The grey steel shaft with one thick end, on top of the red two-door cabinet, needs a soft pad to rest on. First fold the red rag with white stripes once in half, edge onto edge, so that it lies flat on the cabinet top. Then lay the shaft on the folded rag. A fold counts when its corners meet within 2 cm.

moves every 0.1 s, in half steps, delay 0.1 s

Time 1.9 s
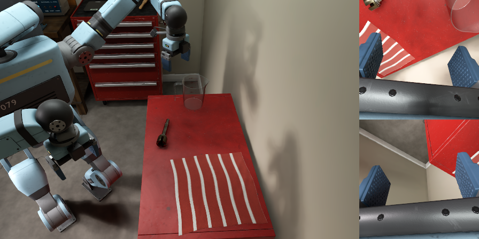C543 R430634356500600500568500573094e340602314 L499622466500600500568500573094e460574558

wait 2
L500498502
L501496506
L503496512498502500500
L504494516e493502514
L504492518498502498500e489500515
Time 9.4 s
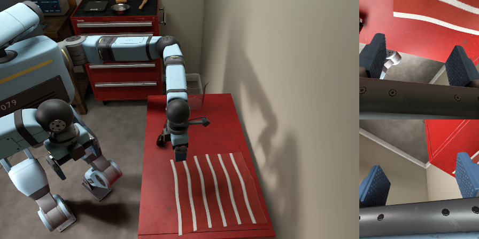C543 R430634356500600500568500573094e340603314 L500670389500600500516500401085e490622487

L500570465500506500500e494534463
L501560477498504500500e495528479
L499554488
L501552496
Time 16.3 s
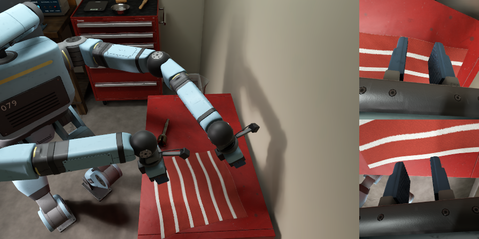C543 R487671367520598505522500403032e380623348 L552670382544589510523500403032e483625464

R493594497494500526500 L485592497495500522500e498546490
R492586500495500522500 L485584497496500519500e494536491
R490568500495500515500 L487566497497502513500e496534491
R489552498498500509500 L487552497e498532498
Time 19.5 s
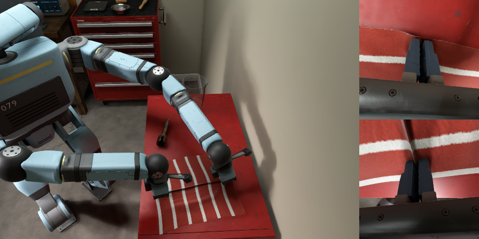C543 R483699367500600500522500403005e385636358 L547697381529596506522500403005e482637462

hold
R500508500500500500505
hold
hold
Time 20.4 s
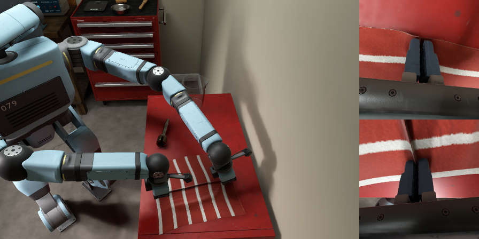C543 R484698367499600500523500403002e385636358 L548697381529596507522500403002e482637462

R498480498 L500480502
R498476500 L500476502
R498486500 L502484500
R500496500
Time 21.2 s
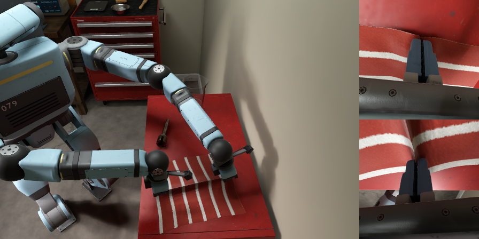C543 R483694367500600500523500403002e385634357 L548693381529596507522500403002e482635462

R500448500501500494500 L500448500494500493500
R498426498500500492500 L500426502491500490500
R496416501500500490500 L498416502491502488500e514450536
R498412500499500488500 L500414502491502488500
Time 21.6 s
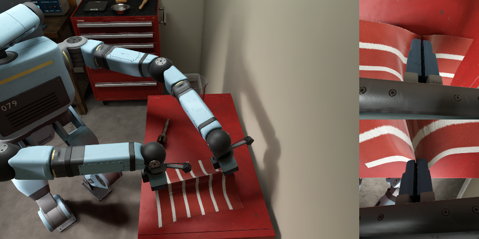C543 R483679367506600500523498403002e382625351 L548678382536593501522493403002e485627469

R500414500502500489500 L500414500489502488500
R500422500502500489500 L502420502491502488500
R498432500500500492500 L502430502491502490500
R500448498 L502448500494500493500
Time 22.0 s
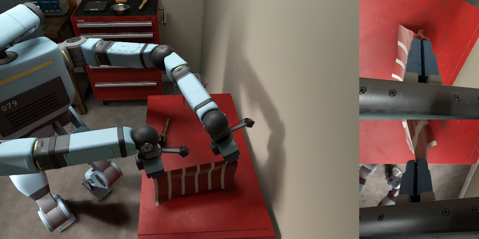C543 R483662367514599500523497403002e378615347 L548660382544590494519485403002e487619476

R503464497 L505466497
R516482490500500500500 L518482490
R530492481502500500500 L532492480502500498500
R540500477 L540500477
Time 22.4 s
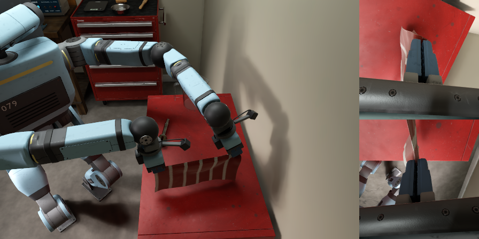C543 R487656365515599501523498403002e381614351 L551655379545589494519484403002e485617471

R538506479502500500500 L539504481502500498500e481504445
R520512498 L522510499e494504481
R502518516 L504516518e511504520
R494524528 L496526530e518506543
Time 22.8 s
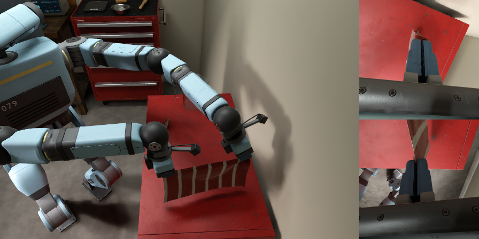C543 R491659364515599502523498403002e384617358 L556657379545589495519485403002e483619467

R493534532 L495534534
R492542535 L492542537
R490548537 L491548541
R488552546 L490552547
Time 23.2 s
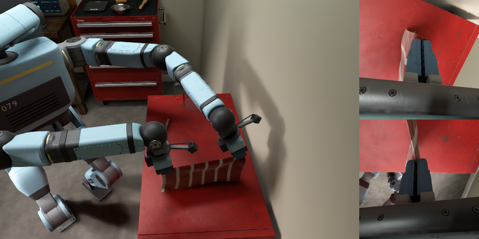C543 R490667371515599502523498403002e384620356 L554666386546589495519484403002e488621478

R487556552 L490554554
R486556555 L488556556
R486558556 L487556558e514512560
R486558556 L487556558
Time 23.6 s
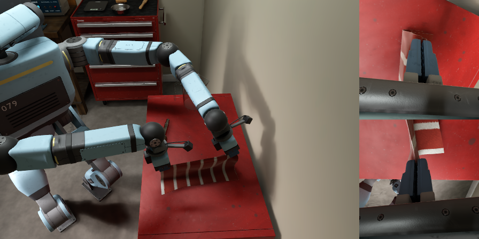C543 R487679383515599502523498403002e384624355 L552677398546589495519484403002e491625492

R486556556 L486554556
R486554555 L488554556
R487552550 L489552552
R487544544 L489542543
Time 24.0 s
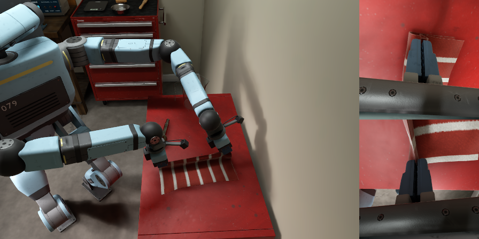C543 R484690394515599502523498403002e385629358 L549689410546589495519484403002e492629504

R490534537 L490532537
R491528533 L492528535
R492524528 L493524530
R494516518 L496514517
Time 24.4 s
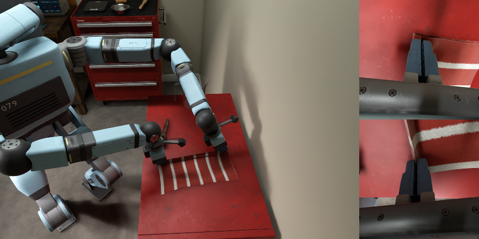C543 R483696402515599502523498403002e386632360 L547695417546589495519484403002e492631511

hold
hold
hold
hold
R498488502 L499488504
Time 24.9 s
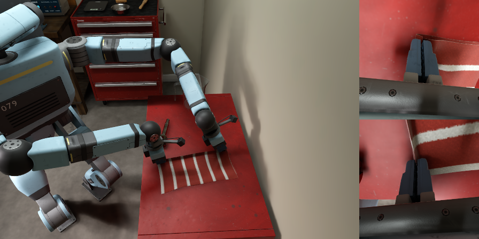C543 R483697403515599502523498403002e386632360 L547695417545589495519484403002e492631511

R497474505 L499474506e499480506
R497468507 L497466507e500480508
R497468505 L497466507e500486508
R497472505 L499470506
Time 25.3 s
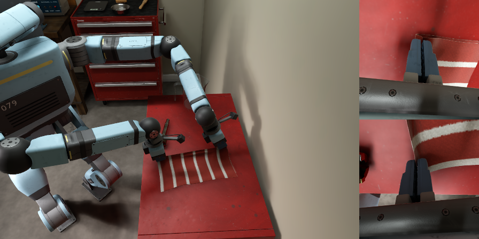C543 R482691403515599502523498403002e386628360 L547690418545589495519484403002e492628513

R499476504 L501474504
R498486502 L500484502
hold
hold
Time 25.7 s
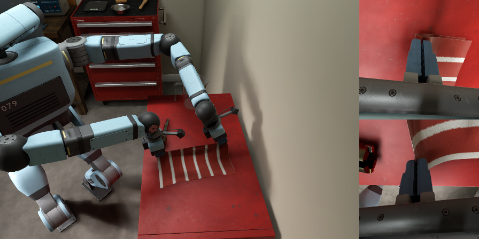C543 R482687404515599502523498403002e386627360 L547685419545589495519484403002e492626514

hold
R500500500
R499492496 L500492498
R503472487 L502472489
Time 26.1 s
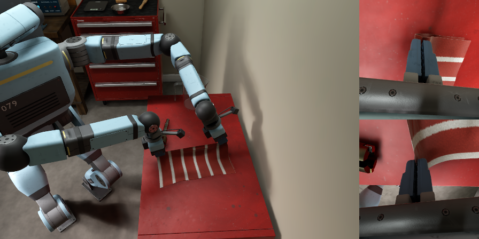C543 R482686404515599502523498403002e386626359 L547685419545589495519484403002e492626514

R505450476 L505450478
R505434466 L507432468
R506426462 L507424466
R506430462 L507428466500498500500e498468464
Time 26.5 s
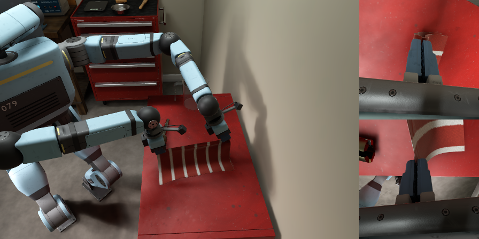C543 R484673397515599502523498403002e385620357 L548671413545589495519485403002e492622508

R508434461500498500500 L507434466e496468464
R507440459 L506438464500498498500e495474462
R508446453500498502500 L506446462500496498500e496478454
R508462447500494502500 L505462460500494498500
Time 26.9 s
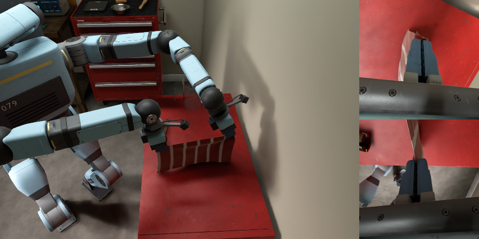C543 R485659388515599503524499403002e383614356 L549658405545589495521484404002e491616500

R507480441500492500500 L504480456500492500500
R508494435500492498500 L504494456500492500500
R508500435500492500500 L502500454500492498500
R508500437498490500500 L502500456500490498500
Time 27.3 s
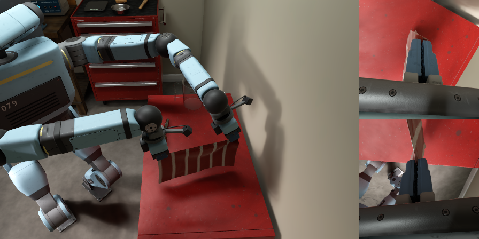C543 R487657375515599504530499405002e382615354 L550655395545589498527484405002e489615488

R508500437498490500500 L502498456500490500500
R508500435500492500500 L500500457500492500500
R508502435500492500500 L502500454502492498500
R508500435500490500500 L502500454500490498500
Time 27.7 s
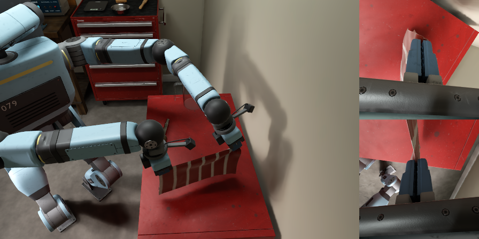C543 R489657361514599505537499407002e382617354 L550655385546589502533485407002e486616474

R506500443498492500500 L499502461500490498500
R500506465496494499500 L498506480498494498500
R496512491493496497500 L496510499495496497500
R494514510491498496500 L495514513491498496500
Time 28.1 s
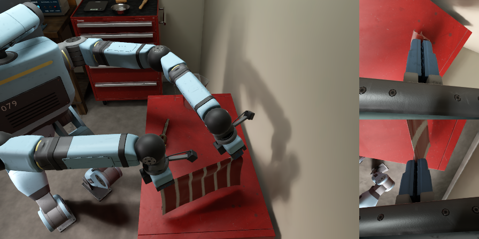C543 R489658352515599503541496409002e382618353 L550656380546589503538483409002e484617469

R492518518486500493500 L492518520488500494500e518500553
R489526523479500490500 L492526527484500491500e522502569
R486532528475500489500 L488534529479500490500
R485536532473500490500 L487538532477500491500
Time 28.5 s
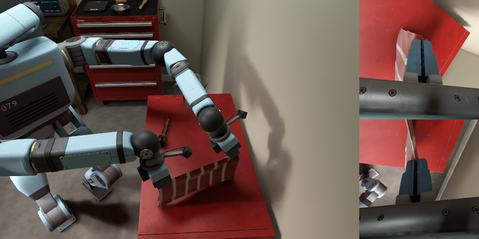C543 R487663357522597489541481411002e378616347 L547662384552585492537470412002e488619482

R485538532473500488500 L488538536477500491500
R483538535472500486500 L486538536475500489500
R482538537470500486500e499474506 L484540538473500488500
R480540539468500487500 L483542543473500488500
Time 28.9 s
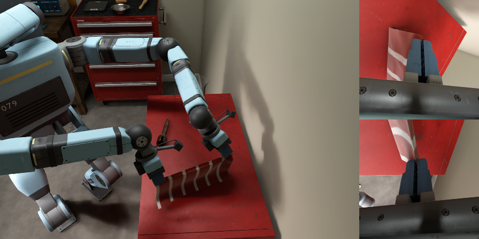C543 R484672364531590468538458418002e377612346 L544670392558578477534451420002e492623499

R481540541468500487500 L481542543475502489500
R482538539473500488500 L483540541479500490500
R482538539479502490500 L483538541484500491500
R480538539488502494500 L481538541488500494500
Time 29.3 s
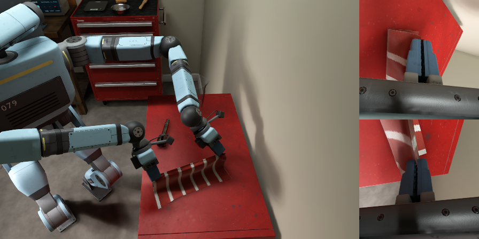C543 R480680373539578451533439428002e379609351 L540679401564569465529437428002e492629513

R480538539493500497500 L481538543491500498500e497514548
R482536537494500499500 L484536538
R483534533496500499500 L485534534498500498500
R487530525 L488534529
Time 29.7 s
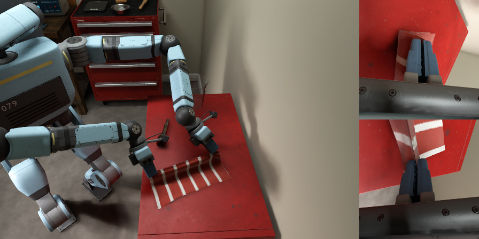C543 R476688381541575448531435431002e382612355 L536687409565566462528433431002e491633522

R492526518 L491528523
R494514512 L495514513
hold
hold
